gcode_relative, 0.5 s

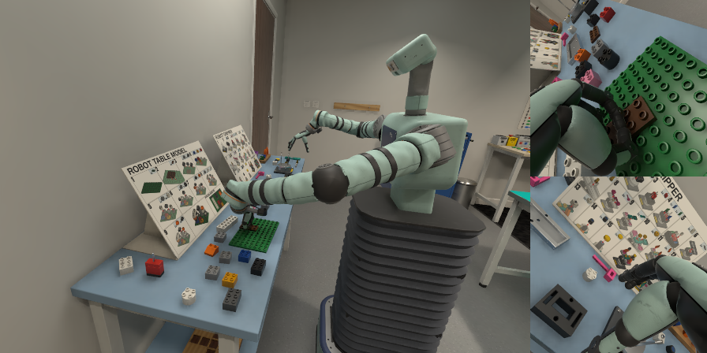R 439 -373 182, 0 0 -100, 100 0 0, 81, tips 13 -10 103, 18 89 104, 3 90 105. L 558 204 10, 0 -1 -100, -4 100 -1, 0, tips 16 -30 89, 18 -39 89, 5 -37 54. Base. Camera 352 948 483, 19 -92 -33, -98 -21 5

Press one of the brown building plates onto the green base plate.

T1 G91 G1 X1.2 Y0.2 Z-0.5
T2 G91 G1 X0.6 Y0.7 Z17.2
T2 M100 (thumb) -0.2 1.1 0.3
T2 M100 (index) -1.2 -2.5 0.9
T2 M100 (middle) 0.0 0.0 1.8
